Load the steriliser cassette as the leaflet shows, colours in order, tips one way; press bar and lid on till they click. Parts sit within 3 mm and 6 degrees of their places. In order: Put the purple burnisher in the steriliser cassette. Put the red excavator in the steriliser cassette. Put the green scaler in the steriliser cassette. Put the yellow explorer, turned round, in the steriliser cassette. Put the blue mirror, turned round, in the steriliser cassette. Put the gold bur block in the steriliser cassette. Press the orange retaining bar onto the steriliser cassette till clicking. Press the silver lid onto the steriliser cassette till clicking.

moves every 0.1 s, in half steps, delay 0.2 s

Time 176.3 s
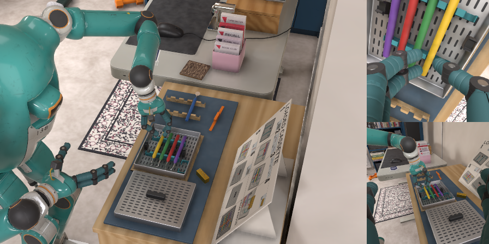C543 R439760507552507585585501448126t500425646i512574647m488574647e349800468 L483820596524597495403523489013t500515646i512485647m488486646e466763674

L519494543481430503500
L521494544481430503500
L521494542480428502500
L519494541480430502500
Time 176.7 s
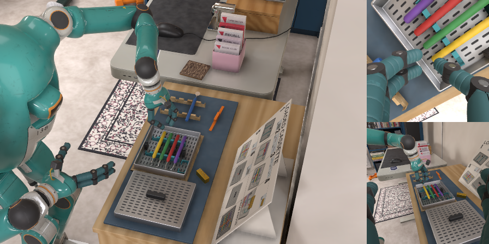C543 R439760507552507585585501448126t500425646i512574647m488574647e349800468 L487819605525597494422516439014t500516646i512485647m488485646e462762683

L519494541481430503500
L521494544481430503500
L521496542480430502500
L521496542479430504500
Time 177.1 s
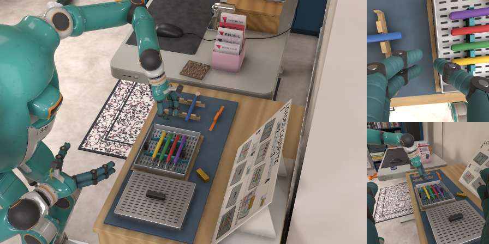C543 R439760507552507585585500448126t500425646i512574647m488574647e349800468 L491818613527596493458505409014t500516646i512485647m488485646e456761691

L521494542479430504500
L521494542479430504500
L519494543479430504500
L519494543479430504500
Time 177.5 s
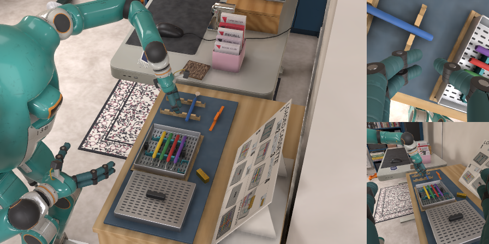C543 R439760507552507585585501448126t500425646i512574647m488574647e349800468 L496817624529596492516487402014t500516646i512485647m488485646e451759697

L519494541479430504500
L521496542480432502500
L519496541480434502500
L518494538479436504500
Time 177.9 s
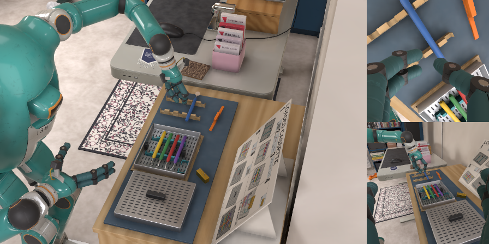C543 R439760507552507585585500448126t500425646i512574647m488574647e349800468 L500815633530595492563474427014t500516646i512485647m488485646e446756702

L515496530483450504500
L511498520488466502500
L504498511496482500500
hold
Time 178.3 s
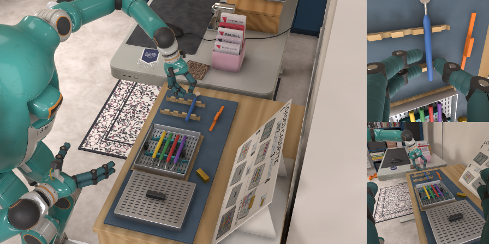C543 R439760507552507585585500448126t500425646i512574647m488574647e349800468 L504814641532595492589468466014t500516646i512485647m488485646e442755706

L500500500
hold
L502504496
L506516485500500504500
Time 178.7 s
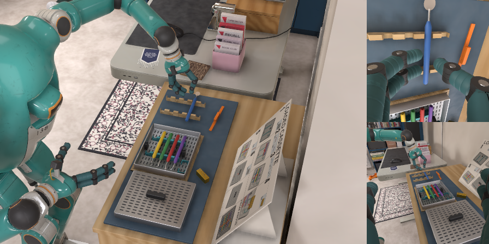C543 R439760507552507585585501448126t500425646i512574647m488574647e349800468 L505814643532594493591467474014t500516646i512485647m488485646e441754706

L513530475501500509500
L515540470502500512500
L514542471502500512500
L509536480
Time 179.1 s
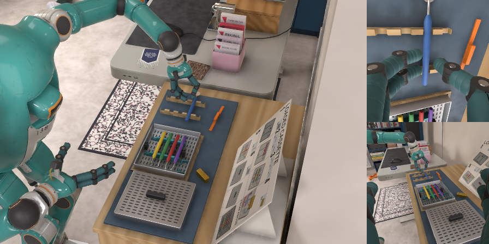C543 R439760507552507585585501448126t500425646i512574647m488574647e349800468 L507819639528596493592471474014t500516646i512485647m488485646e444759703

L504530491
L502528496500500500500
L500526500
L500516500
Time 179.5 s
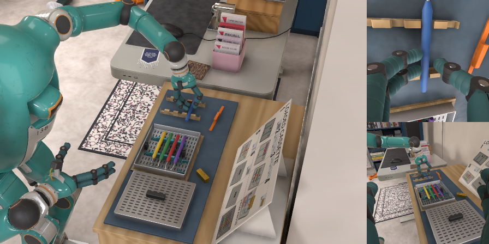C543 R439760507552507585585500448126t500425646i512574647m488574647e349800468 L508826635524597494593475474014t500516646i512485647m488485646e448766698

hold
hold
Lt500495500i500505500m500504500
Li500506500
Lt500495500m500504500
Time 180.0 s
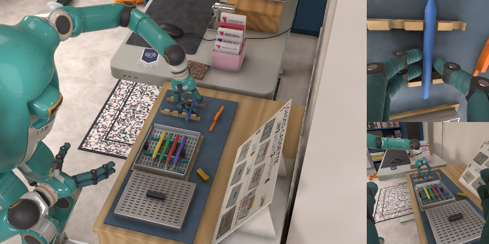C543 R439760507552507585585500448126t500425646i512574647m488574647e349800468 L508829635524597494593476474014t500516646i512485647m488485646e448768697

Lt500498499i500502499m500501500
Lt500494498i500504498m500503499
Lt500490495i500507496m500506497
Lt500488495i500509496m500508497
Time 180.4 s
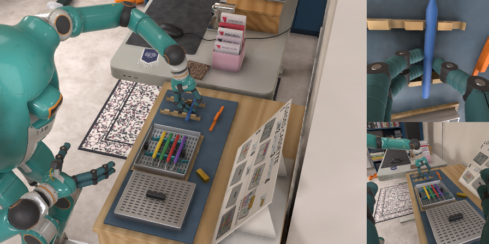C543 R439760507552507585585500448126t500425646i512574647m488574647e349800468 L508829635524597494593476474009t500513646i512488648m488487647e448768697

Li500509496
Li500510497m500509497
hold
Li500510496
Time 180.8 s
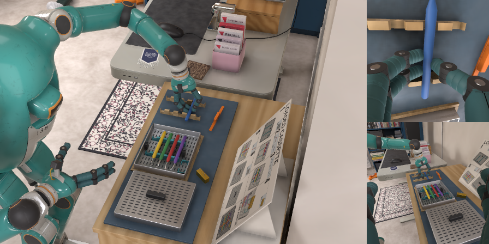C543 R439760507552507585585501448126t500425646i512574647m488574647e349800468 L508829635524597494593476474007t500511645i512488647m488487647e448768697

L500496500
L500472500
L498450499500504500500
L493448491504522502500
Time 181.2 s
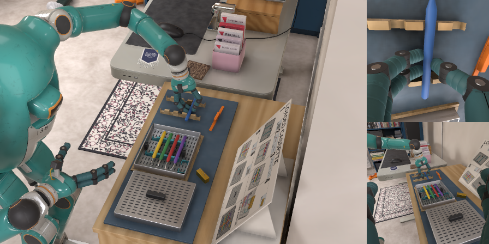C543 R439760507552507585585501448126t500425646i512574647m488574647e349800468 L508829635524597494593476474006t500511645i512488647m488488647e448768697

L485458478507544503500
L478476469513562506500
L476492466514572504500
L473500462513576506500
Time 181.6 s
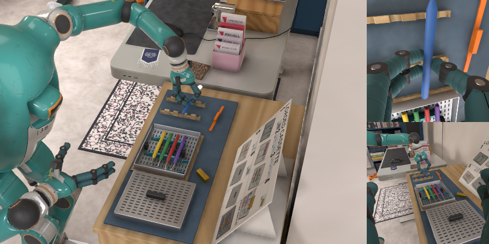C543 R439760507552507585585500448126t500425646i512574647m488574647e349800468 L507820634522597493590477463006t500511645i512488647m488488647e449763697

L473500462513578506500
L474498463511578505500
L473498462511578505500
L473500462509578504500
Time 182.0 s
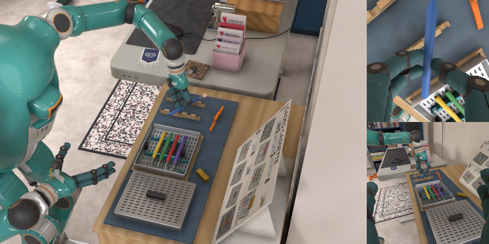C543 R439760507552507585585501448126t500425646i512574647m488574647e349800468 L501818625513599493552487416006t500511645i512488647m488488647e454762693

L473500462508578506500
L473500462507578505500
L473500460507578505500
L473500460504578506500
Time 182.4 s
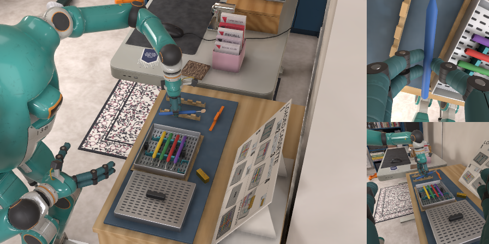C543 R439760507552507585585500448126t500425646i512574647m488574647e349800468 L495818617506600495497495400006t500511645i512488647m488488647e459763687

L474498463501578507500
L474498463501578507500
L473500462499578506500
L473500462499578508500
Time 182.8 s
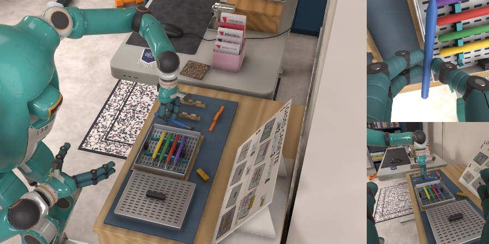C543 R439760507552507585585501448126t500425646i512574647m488574647e349800468 L490818609499600497448497414006t500511645i512488647m488488647e463764680

L473500462499578508500
L474500463497578507500t500491496m500510496
L473500462496578509500
L474502463496574509500
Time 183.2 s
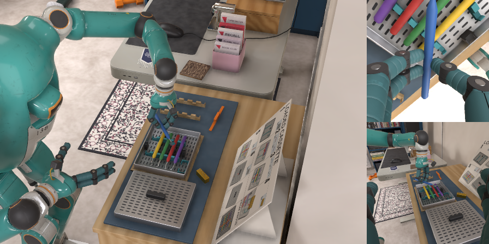C543 R439760507552507585585500448126t500425646i512574647m488574647e349800468 L483818600491600500407492464006t500511645i512488647m488488647e467765672

L477508466497566507500
L485520478498542506500
L493530491499520502500
L498522499
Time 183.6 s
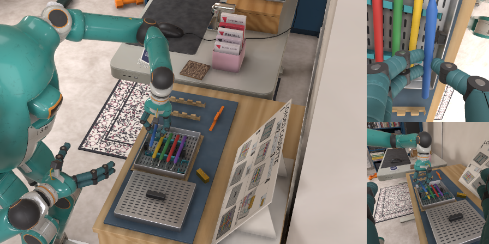C543 R439760507552507585585501448126t500425646i512574647m488574647e349800468 L477818592486599504403485518006t500512645i512488647m488488647e470766663

L500508500
hold
hold
L497506501499498502500
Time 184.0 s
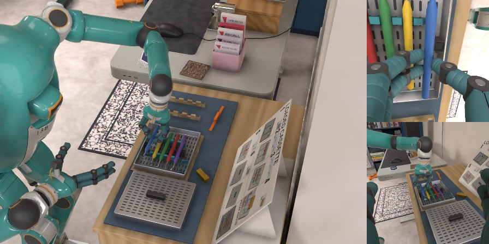C543 R439760507552507585585501448126t500425646i512574647m488574647e349800468 L476823591485599505405484527006t500512645i512489647m488488647e470768661

L497512501501496503500
L497514501502496501500
L498512499t500493497i500507497m500507497
L500508500t500498499i500502499m500502499
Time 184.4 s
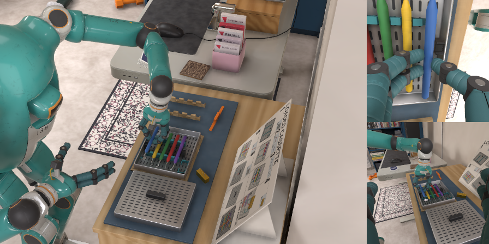C543 R439760507552507585585500448126t500425646i512574647m488574647e349800468 L476824591484599505405483525006t500512645i512489647m488488647e469768661

Lt500501500i500499500m500499500
Lt500502500i500498500m500498500
Lt500503500i500497500m500497500
hold
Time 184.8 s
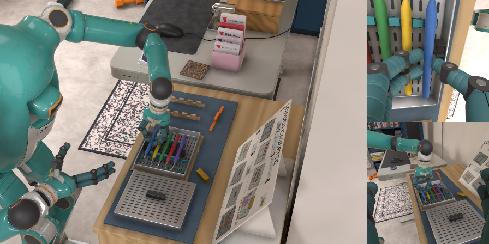C543 R439760507552507585585501448126t500425646i512574647m488574647e349800468 L476826591484599505405484525009t500513645i512487647m488487647e469769661

hold
hold
hold
hold
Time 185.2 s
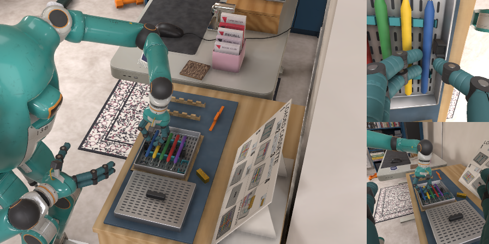C543 R439760507552507585585501448126t500425646i512574647m488574647e349800468 L476826591484599505404484525013t500515645i512485647m488485647e469769661

L503480497500498500500t500510500i500492500m500492500
L509462493502492496500t500521500i500483500m500484500
L521466481503472488500t500522500i500479500m500480500
L531484468506450481500t500515500
L539494460508440477500t500506500
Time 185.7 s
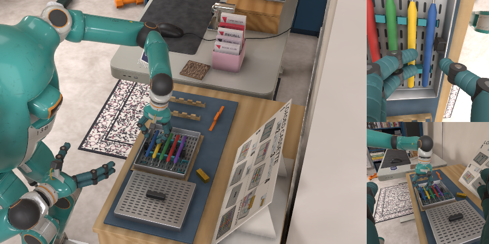C543 R439760507552507585585500448126t500425646i512574647m488574647e349800468 L477822591486599505404485522027t500523645i512479647m488479647e470767661

L540496458507436475500
L540498458503434473500
L540498458501434472500
L540500458501434472500
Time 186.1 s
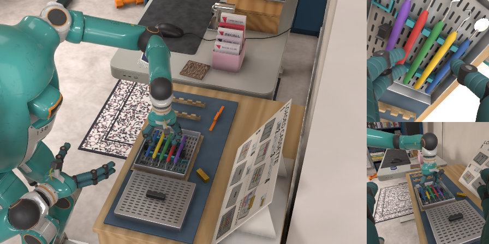C543 R439760507552507585585501448126t500425646i512574647m488574647e349800468 L486819582502600507403504474057t500537646i512464647m488464647e472766652

L540498456499434471500e507488444
L540498456496434470500e504486445
L540498456493436471500
L540500458489436469500
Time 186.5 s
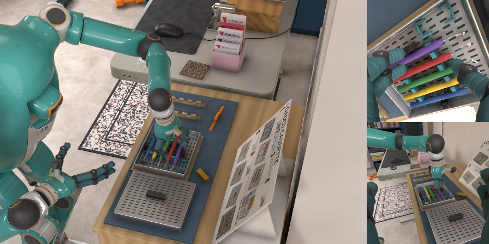C543 R439760507552507585585500448126t500425646i512574647m488574647e349800468 L496819573519598512430522432057t500537646i512463647m488464647e474766641

L540500458487436468500
L540498456486438468500
L540500456486440468500e493492440
L537500459484442467500e491486440
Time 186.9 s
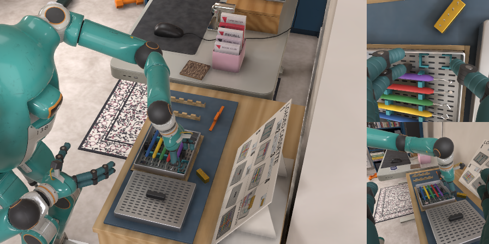C543 R439760507552507585585501448126t500425646i512574647m488574647e349800468 L504818565532593516469527409057t500537646i512463647m488464647e473766629

L536498461483444469500e488480441
L529500469487456475500e489484450
L519502480490472483500e491496466
L509500489493486491500
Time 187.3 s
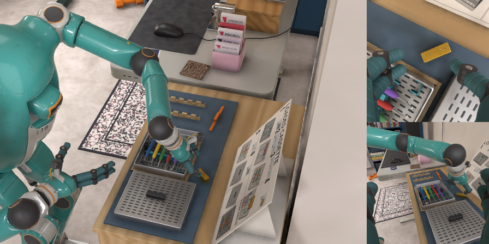C543 R439759507552507585586500448126t500425646i512574647m488574647e349799468 L513818555546585524522515404057t500537646i512463647m488464647e470763615

hold
hold
hold
L510518507502498501500
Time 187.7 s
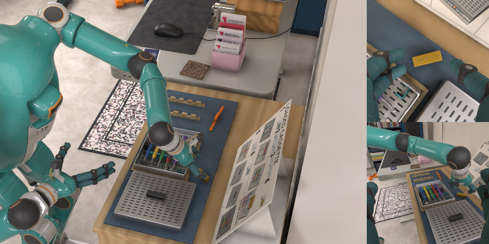C543 R439760507552507585586500448126t500425646i512574647m488574647e349800468 L515818553549583525531510406057t500537646i512463647m488464647e469762611

L519536510502496501500
L520542509502494501500
L515538504
L509534504
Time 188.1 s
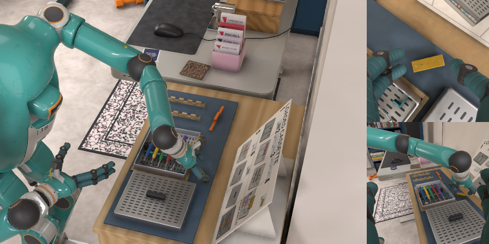C543 R439760507552507585585501448126t500425646i512574647m488574647e349800468 L518823555548583527533511406057t500537646i512463647m488464647e468764610

L507530505
L502518501
hold
hold
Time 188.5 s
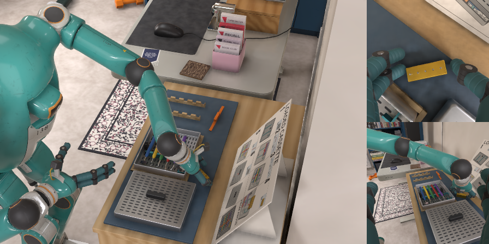C543 R439760507552507585585501448126t500425646i512574647m488574647e349800468 L520829555548583528534512407057t500537646i512463647m488464647e467767608

Lt500496500i500504500m500504500
Lt500495500i500505500m500505500
Li500505500m500505500
Lt500495500i500506500m500505500
Lt500495500i500506500m500505500
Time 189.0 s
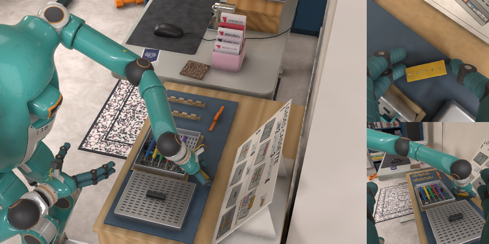C543 R439760507552507585585501448126t500425646i512574647m488574647e349800468 L520829555549583527534511407053t500536645i512466647m488466647e467767608

Lt500495500m500505500
Lt500497499i500502499m500503499
Lt500490498i500505498m500506498
Lt500485496i500509497m500511497
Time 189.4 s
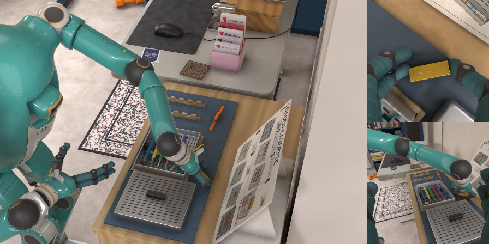C543 R439760507552507585585501448126t500425646i512574647m488574647e349800468 L520829555549583527534511407047t500535646i512471647m488470647e467767608

Lt500483496i500509497m500511497
Lt500484496i500508498m500513497
L499502502i500505499m500515497
Lt500486497m500517497
Lt500487497m500515497
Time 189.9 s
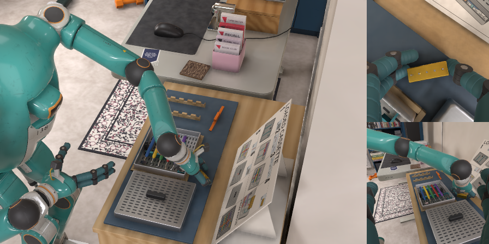C543 R439760507552507585585501448126t500425646i512574647m488574647e349800468 L520829555548583528534511407039t500531645i512480644m488470646e466767608

Lt500488498i500500501m500514498
L499498502t500490498i500498501m500513498
L499480502t500491498m500512498
L499460502t500495499i500496501m500511498
L494448504498510504500t500499500i500493502m500507499
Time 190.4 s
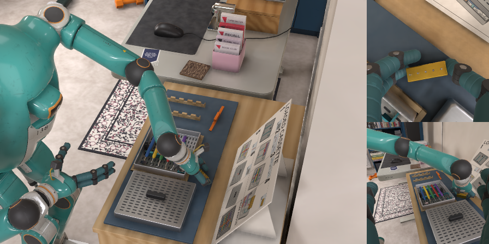C543 R439760507552507585585500448126t500425646i512574647m488574647e349800468 L520829555548583528534511407037t500529645i512483644m488468647e466767608

L485450511497524507500
L472466519493542510500i500496501m500509498
L463488526492558514500t500495499i500500499m500510498
L458498528492566514500t500493498i500503499m500511497
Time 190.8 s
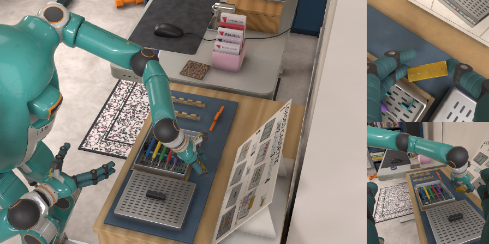C543 R439760507552507585585500448126t500425646i512574647m488574647e349800468 L517819556548585520522511403042t500531646i512477646m488469647e470763615

L456498527490566513500t500490498i500504499m500512498
L459498524489564511500t500488497i500505499m500513497
L462500523490558509500m500514497
L474510515493540506500m500515497
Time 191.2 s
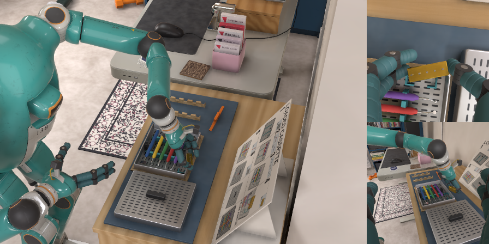C543 R439760507552507585585500448126t500425646i512574647m488574647e349800468 L508818562543590492474504404040t500531645i512479645m488469647e475762637

L488516508497520503500t500490498i500501500m500513497
L496512500t500492498i500499500m500512497
L500506500500502500500t500495499i500496501m500509498
Lt500498500i500495502m500507499
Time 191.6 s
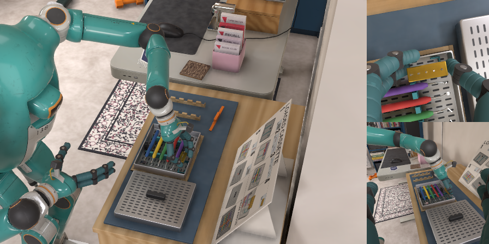C543 R439760507552507585585501448126t500425646i512574647m488574647e349800468 L503820564536591479451499413038t500530645i512482644m488469647e474762650

Li500496501m500510498
L502502501t500494499i500499500m500512498
L504514502499496502500t500492498i500502499
L506526502499492502500t500491498
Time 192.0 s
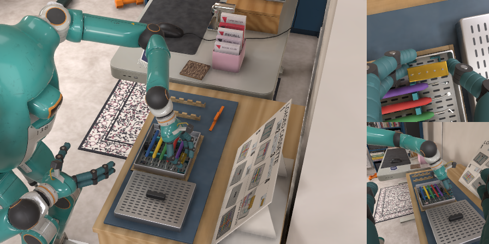C543 R439760507552507585585500448126t500425646i512574647m488574647e349800468 L503821564536591478450499413041t500532646i512478646m488469647e474762651

L504528502t500490498i500503500m500512498
L503522499i500502500m500513497
L503512499t500491498
L503504499t500494499i500499500m500510498
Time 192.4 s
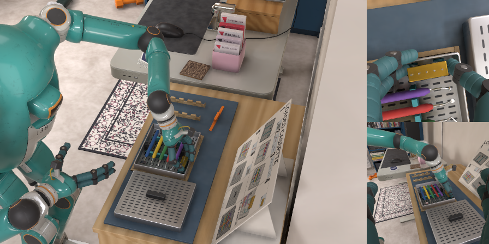C543 R439760507552507585585501448126t500425646i512574647m488574647e349800468 L504826564536591479453498412039t500531645i512480645m488469647e473765650

L505502498t500496499i500497500m500509498
L505502498499500497500
L505502498497500492500t500495499
L500502500497500488500t500492498i500501500m500511498
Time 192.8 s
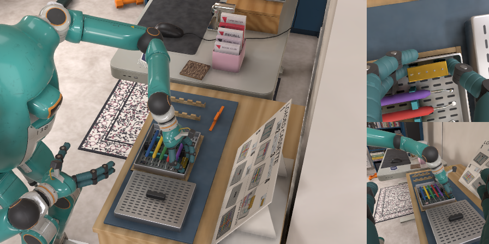C543 R438759507552507585585500448126t500425646i512574647m488574647e349800468 L505827564536591480453499412040t500531646i512479645m488469647e473765650

L500502500494500482500t500489498i500504500m500512498
L497502501493500482500t500488497i500505499m500514497
L498502499494500484500m500513497
L500502500497500488500i500501500m500512498
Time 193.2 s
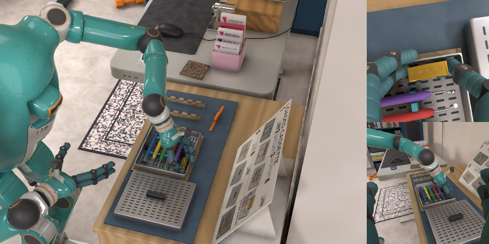C543 R439760507552507585585500448126t500425646i512574647m488574647e349800468 L504827564545586477454501411039t500531645i512480645m488470647e472767651

L501502503t500491498i500498500
Lt500492498i500497501m500511498
L504502506
L504502506t500493498i500499500m500510498
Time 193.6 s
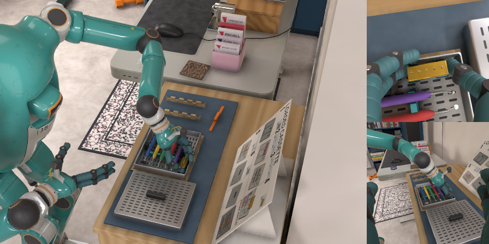C543 R439760507552507585585500448126t500425646i512574647m488574647e349800468 L504827564551583476454502411038t500530645i512482645m488469647e471769653

L503504503505500498500t500492498m500511498
L502504501511500496500
L500506500511500496500t500488498i500502500m500513498
L501506498510500498500t500491498m500510498
